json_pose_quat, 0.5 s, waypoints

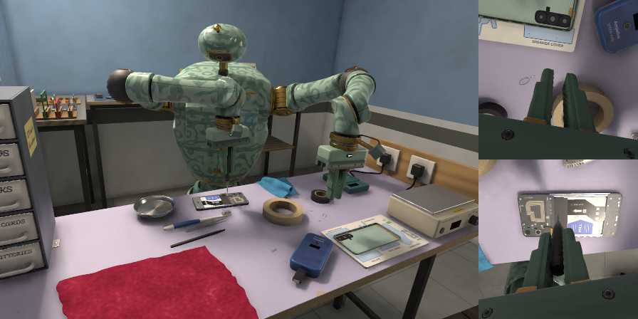R 515 9 111, 0 3 -100, 45 -89 -3, 11. L 656 270 106, 5 -4 -100, 31 -95 5, 12. Base. Camera 1282 -34 419, -94 9 -34, 8 100 5
{"right": {"position": [0.515, 0.009, 0.111], "rotation": [0.015, -0.973, -0.229, -0.001], "gripper": 0.011}, "left": {"position": [0.656, 0.270, 0.106], "rotation": [0.022, 0.987, 0.159, 0.020], "gripper": 0.012}, "base": [0.000, 0.000, 0.000]}

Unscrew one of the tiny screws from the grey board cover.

{"right": {"position": [0.517, 0.009, 0.098], "rotation": [-0.007, -0.964, -0.266, -0.006], "gripper": 0.000}, "left": {"position": [0.708, 0.338, 0.073], "rotation": [0.028, 0.849, 0.524, 0.055]}}
